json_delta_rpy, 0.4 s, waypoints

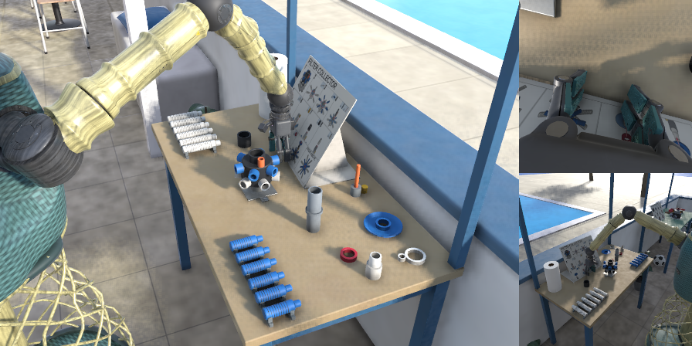R 853 -356 831, 0 1 -100, 67 75 0, 71. Base. Camera -445 -1096 1775, 69 44 -57, 53 -85 -2

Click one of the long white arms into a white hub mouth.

{"arm": {"position": {"x": -8.3, "y": 10.3, "z": 25.5}, "rotation": {"roll": 0.0, "pitch": 0.0, "yaw": 0.1}, "grip": 0.30}, "base": {"forward": -0.2, "left": 0.0, "turn_left": 0.0}}
